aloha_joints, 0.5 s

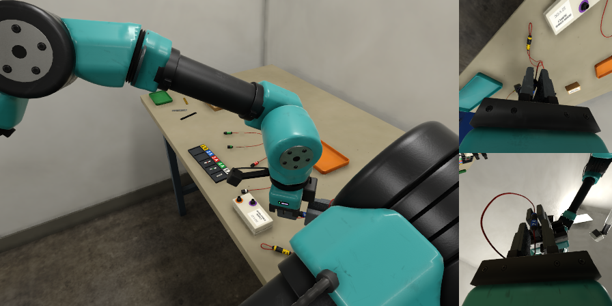R joints 21 49 79 54 103 -130, 584 -299 155, -21 98 2, -98 -21 5, 23. L joints -38 59 73 152 -56 156, 571 -253 152, 18 2 -98, 96 22 18, 11. Camera 165 -393 600, 67 46 -59, 54 -84 -4
[-0.661, 1.037, 1.266, 2.654, -0.979, 2.726, 0.11, 0.366, 0.850, 1.375, 0.943, 1.802, -2.276, 0.24]

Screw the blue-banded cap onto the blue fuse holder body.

[-0.661, 1.038, 1.266, 2.653, -0.980, 2.726, 0.00, 0.370, 0.847, 1.389, 0.928, 1.807, -2.879, 0.00]
